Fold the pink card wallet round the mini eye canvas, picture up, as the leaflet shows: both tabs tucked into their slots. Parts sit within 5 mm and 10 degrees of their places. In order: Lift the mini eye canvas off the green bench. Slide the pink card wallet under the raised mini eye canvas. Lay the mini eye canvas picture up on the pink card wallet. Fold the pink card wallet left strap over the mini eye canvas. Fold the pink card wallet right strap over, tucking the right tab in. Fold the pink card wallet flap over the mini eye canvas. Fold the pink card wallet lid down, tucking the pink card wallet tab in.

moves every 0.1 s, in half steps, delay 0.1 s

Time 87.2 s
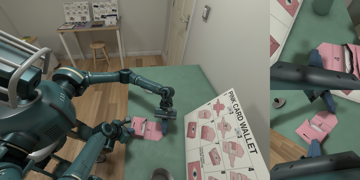C544 R490661335551576540562500421000e446593245 L530667334487577437403503523000e478633415

L504492500503500508500
hold
hold
L503502501
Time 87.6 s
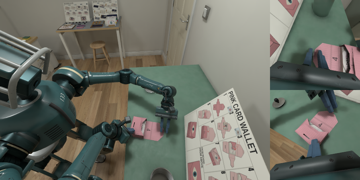C544 R490661335551576540562500421000e446593245 L530666334485577438403500523026e479632413

hold
hold
hold
L502510503498498501500
R502512499 L504516507
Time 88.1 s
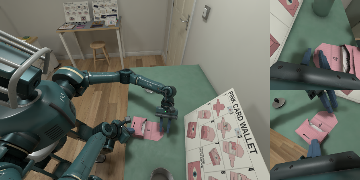C544 R490661335551576540562500421000e446593245 L530667335485577438403500523026e479632414

L502516506498498501500
L498510501
L498508501
L500504500
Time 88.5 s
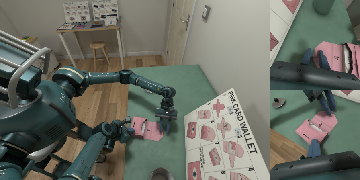C544 R490661335551576540562500421000e446593245 L530669335486576437402500522026e478633415

hold
L502502499500500500474
hold
hold
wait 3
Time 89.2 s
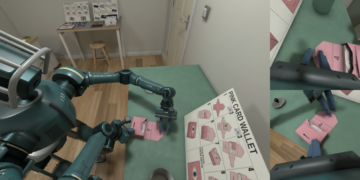C544 R490661335551576540562500421000e446593245 L530669335486576437402500522016e478633415

hold
hold
hold
hold
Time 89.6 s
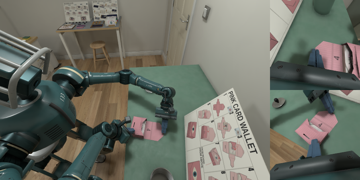C544 R490661335551576540561500421000e446593245 L530669335486576437402500522000e478633415

L501498502
L500492500501500497500
L498482501499500491500
L495468503495500482500
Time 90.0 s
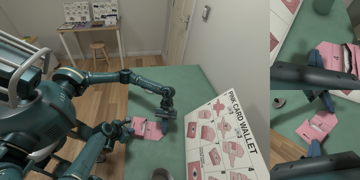C544 R490661335551576540562500421000e446593245 L530666335490576436403505522000e478633416

L489454505494500473500
L480446506493500467500
L471446507492500465500
L465450508492500465500
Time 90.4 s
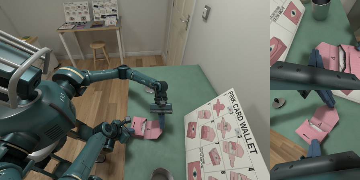C544 R490661335551576540562500421000e446593245 L525656336507573432406527521000e473631428

L460456509493502467500
L457464511492502465500
L457472511492500465500
L462480511493500471500
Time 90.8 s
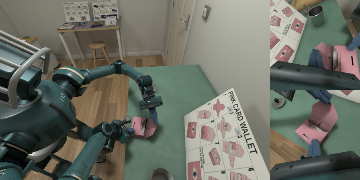C544 R490661335551576540562500421000e446593245 L516648338525565428417552518000e465630440

L467486507495502477500
L477492505497502485500
L488496503497502492500
hold
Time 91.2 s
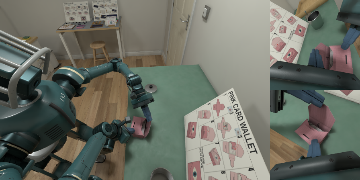C544 R490661335551576540561500421000e446593245 L511646340533559427424563517000e460629446

L500500500500502500526
hold
L500500500
hold
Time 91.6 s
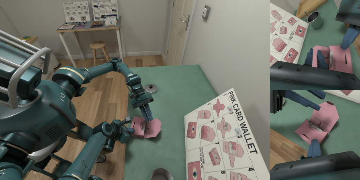C544 R490661335551576540561500421000e446593245 L511646340533559426424563517023e460629446

hold
hold
L504504502499500503500
L516506518503498515500
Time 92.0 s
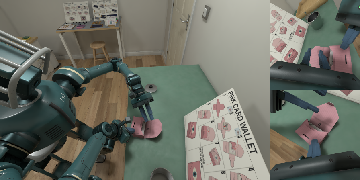C544 R490661335551576540561500421000e446593245 L511646340532560426424562517026e460629446

L532508534507498529500
L538508540508500535500e514488489
L538512540508502535474e518486484
L535518539508500535500e523494476
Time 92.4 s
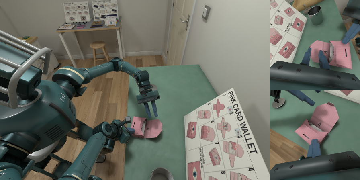C544 R490661335551576540561500421000e446593245 L519648349515570430410539520021e463627443

L530528535508500535500e521502474
L525546531508500535500
L522562526509500537500
L517576522508500535500
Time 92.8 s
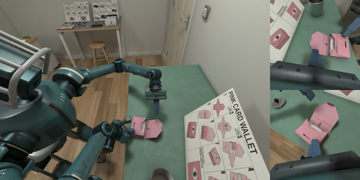C544 R490661335551576540561500421000e446593245 L524657355498575434404516522000e468629437

L515576519508500531500
R500512500 L509552513506500520500
L505520504
L501504502501500502500
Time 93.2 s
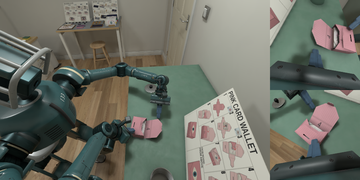C544 R490661335551576540561500421000e446593245 L525667358486576437403500522000e470632432

hold
L502502499
hold
hold
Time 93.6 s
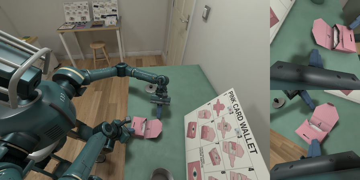C544 R490661335551576540561500421000e446593245 L525667358485576437403500522000e470632432

hold
R500516500 L495508489500492500500
R500518500 L489514476502486499500
L489514472502490499500
L494506476500496500500
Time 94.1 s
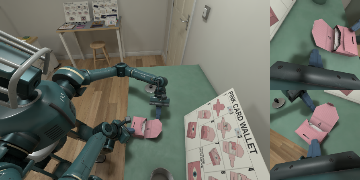C544 R490661335552576540561500421000e446594245 L524669354490577437401500516000e469633433

L497496485
L498488494
L494476499
L488466500
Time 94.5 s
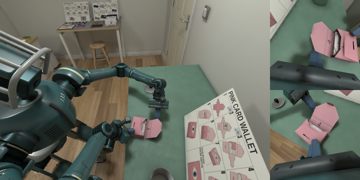C544 R490661335552576540561500421000e446594245 L523668352490577437401500515000e470632433

L480462499
L472466497
L465472494
L462478489501500502500
